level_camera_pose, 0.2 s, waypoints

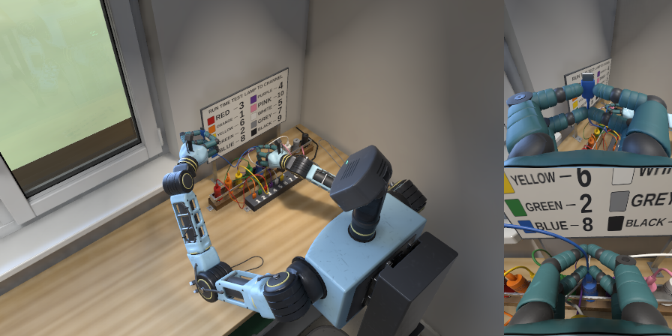R 15 1140 1247, -68 26 68, 72 6 69, 0, tips 19 -5 131, 19 5 131, -19 8 131, -19 -8 131. L -164 860 1027, 26 0 97, 97 0 -26, 10, tips 19 13 108, 19 -13 108, -19 -6 109, -19 7 109. Base. Camera 1294, -1 70 71, 100 2 0
R504785562432526568572506569000t500500500i500500500m500500500r500500500 L459715507526500597597500474010t500500500i500500500m500500500r500500500 B500500500

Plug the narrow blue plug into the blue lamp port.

R503786562431526568571506570000t500511495i500483491m500483492r500517492 L459715507526500597597500474000t500499500i500502499m500505498r500495497
